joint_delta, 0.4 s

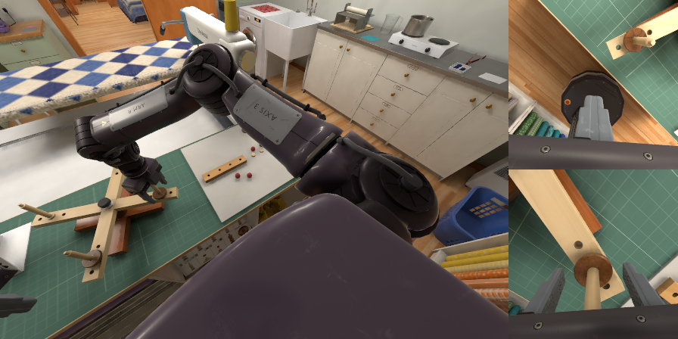R joints 101 0 -121 66 -65 23 123, 556 -3 122, -1 0 -100, 56 -83 -1, 69. L joints 140 60 -128 127 -82 22 0, 384 266 263, 0 0 -100, 50 -86 0, 0. Torso joints 775. Base. Head -44 54. Camera 109 -48 656, 42 -41 -81, -69 -72 0

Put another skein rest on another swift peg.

R534605523628484465545500 L500499501501500500502500 B500500500
